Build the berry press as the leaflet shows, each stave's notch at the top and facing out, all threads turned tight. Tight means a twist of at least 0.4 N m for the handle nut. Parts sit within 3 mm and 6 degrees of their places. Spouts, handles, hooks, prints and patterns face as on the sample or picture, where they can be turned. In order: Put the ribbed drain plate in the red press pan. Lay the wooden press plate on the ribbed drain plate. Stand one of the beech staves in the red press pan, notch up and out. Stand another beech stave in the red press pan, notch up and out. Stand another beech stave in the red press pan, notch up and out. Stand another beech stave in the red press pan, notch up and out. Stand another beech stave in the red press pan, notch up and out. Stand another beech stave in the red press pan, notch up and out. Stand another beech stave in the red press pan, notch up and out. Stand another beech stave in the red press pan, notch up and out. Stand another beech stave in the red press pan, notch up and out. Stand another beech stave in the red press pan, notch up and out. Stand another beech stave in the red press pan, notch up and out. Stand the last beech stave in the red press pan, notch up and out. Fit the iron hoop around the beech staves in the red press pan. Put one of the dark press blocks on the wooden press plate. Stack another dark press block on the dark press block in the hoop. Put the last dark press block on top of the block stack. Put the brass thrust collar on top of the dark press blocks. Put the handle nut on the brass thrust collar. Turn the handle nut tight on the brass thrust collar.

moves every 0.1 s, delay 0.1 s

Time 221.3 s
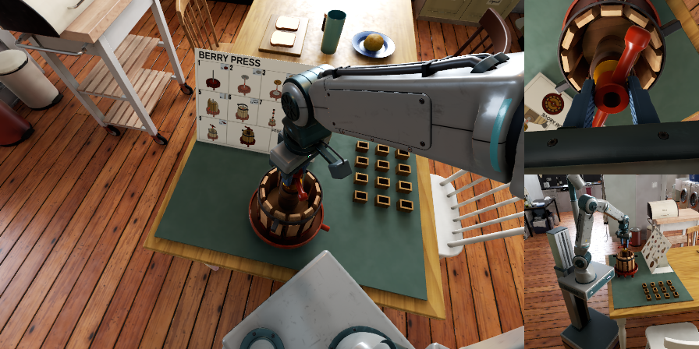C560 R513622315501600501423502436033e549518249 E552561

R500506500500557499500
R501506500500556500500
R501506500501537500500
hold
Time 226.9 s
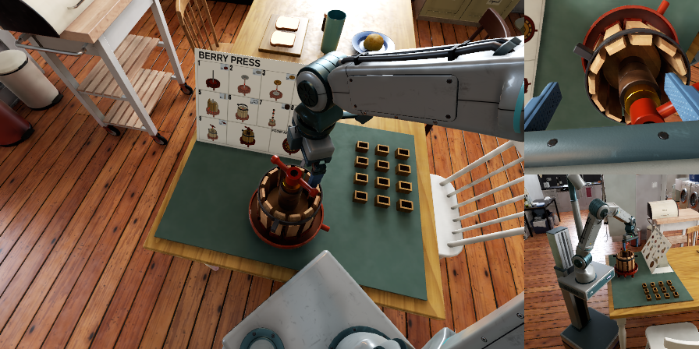C560 R519625324502600502523501403110e563524260 E552561

R451501497499486500500
R456501515500486500500
R465501528500486500500
R482501536500486501500
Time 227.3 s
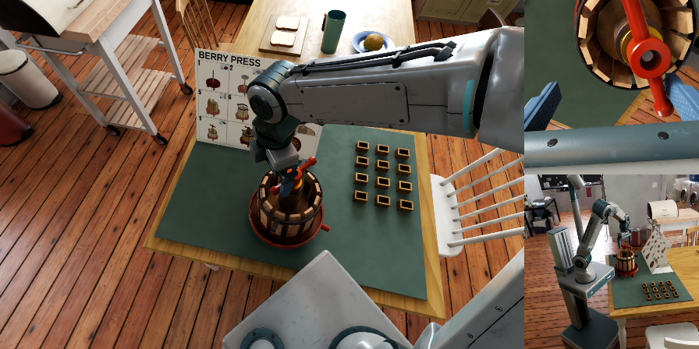C561 R500625321503600501542500409110e558527268 E552561

R499501539500487501500
R518500532500487500500
R530500520500486500500
R536500502500486500500
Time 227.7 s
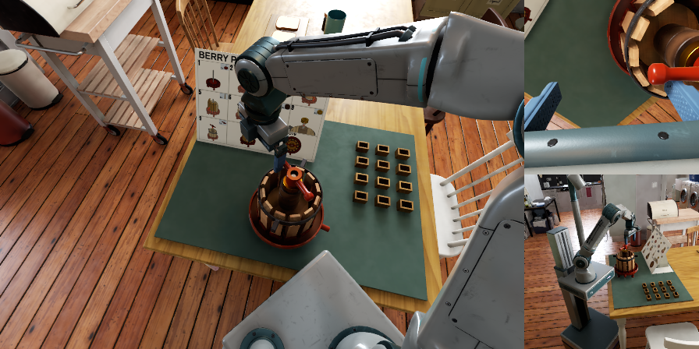C561 R498625335502600501559500419110e559535281 E552561

R536500485501486500500
R528500468501486500500
R516500457500486500500e514483467
R497500452500486500500e504485472
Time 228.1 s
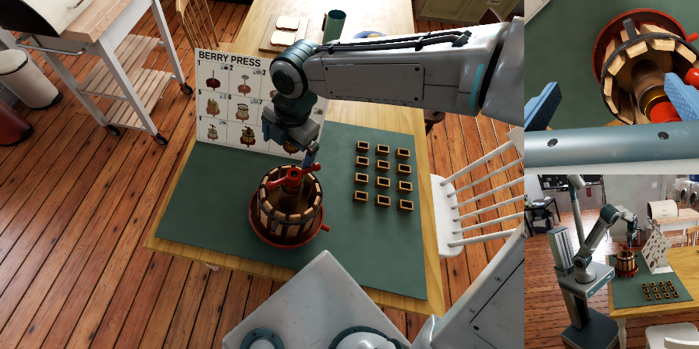C561 R511625331502600502574500432110e568532273 E552561

R480500454499486499500
R465500464499486499500
R457500478499486500500
R455501496499486500500
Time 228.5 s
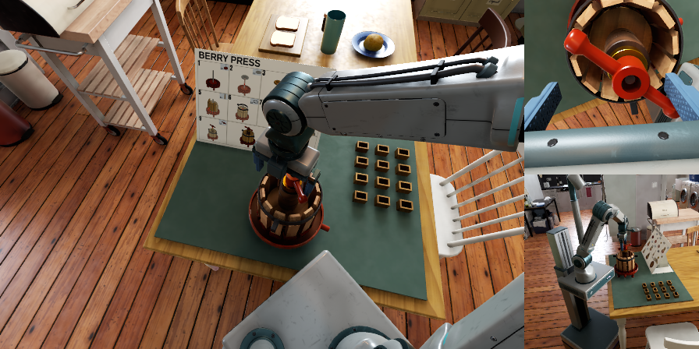C560 R506626314503600502586499448110e567527265 E552561

R459501512499487500500
R471501526500487500500
R487501534500487500500
R508501534500486501500
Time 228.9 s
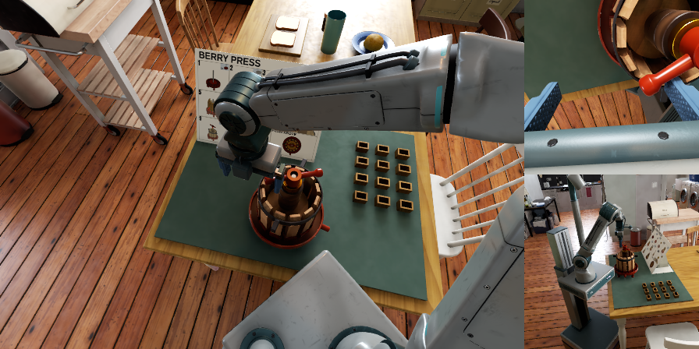C561 R490626316503600501594498466110e560533277 E552561

R523501529500486501500
R536500515500486500500
R541500499501486500500
R540500480501486500500
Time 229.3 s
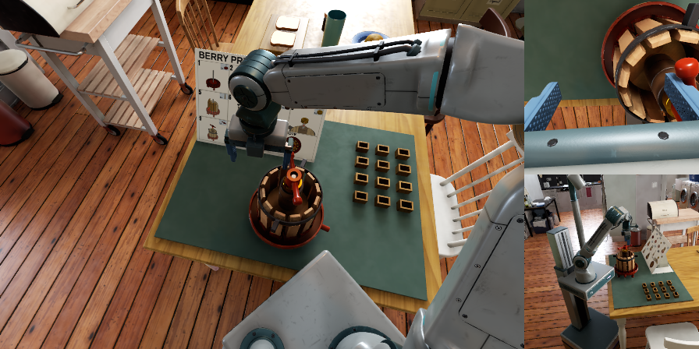C561 R496626327502600501599498485110e565538282 E552561

R533500465500486500500
R517500454500486499500e520488470
R504500453500487499489e512490476
R503500475499492500500e508496487
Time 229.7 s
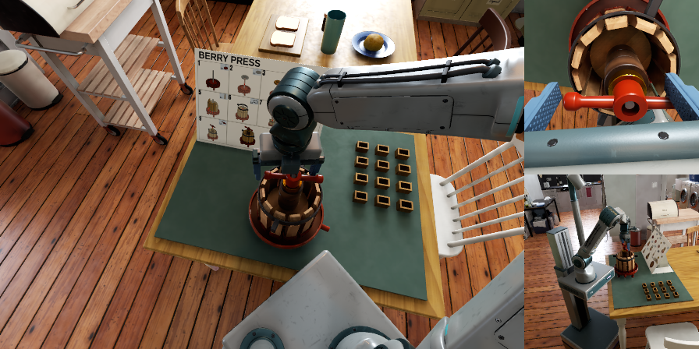C561 R509626316502600502600498505110e576534271 E552561

R508500501499497500460e507503499
R512501518499500500467e507507506
R511500519
R507499512
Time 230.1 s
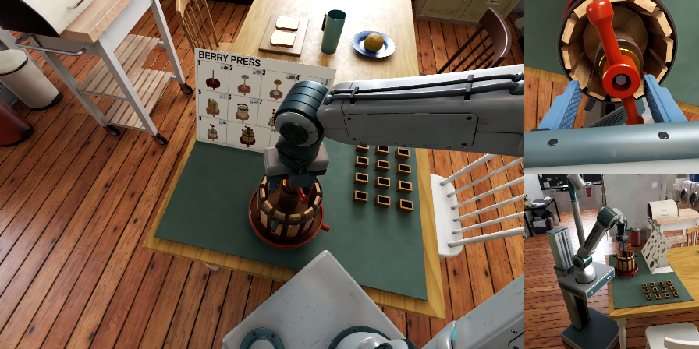C561 R512627312502600501599498513066e580533268 E552561

hold
hold
hold
R500499500500511500472
